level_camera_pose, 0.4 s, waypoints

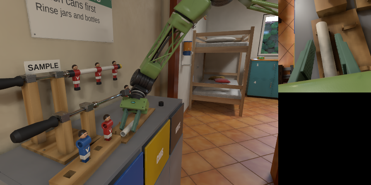R -51 299 599, -26 70 -67, -93 0 36, 40. Camera 1220, 0 24 97, 100 1 0
R487575400474570433407500536040

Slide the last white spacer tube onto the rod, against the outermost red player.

R487575400474569433407500536010
